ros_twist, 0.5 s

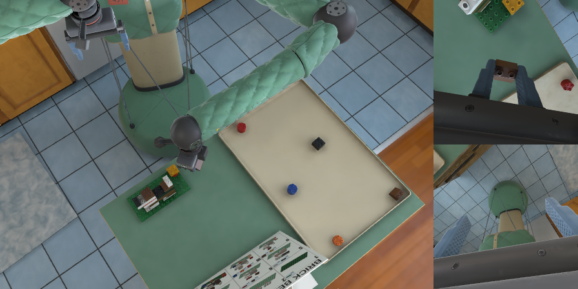R 490 -82 450, 0 0 -100, 0 -100 0, 110. L 732 84 158, 0 1 -100, -86 51 1, 31. Camera 1204 79 1335, -40 7 -91, 22 97 -3

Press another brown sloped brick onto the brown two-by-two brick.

right_twist: {linear: {x: 0.000, y: -0.002, z: 0.000}, angular: {x: 0.00, y: 0.00, z: 0.00}}
right_gripper: {position: 0.110}
left_twist: {linear: {x: 0.081, y: -0.222, z: 0.035}, angular: {x: 0.01, y: 0.00, z: -0.97}}
left_gripper: {position: 0.021}
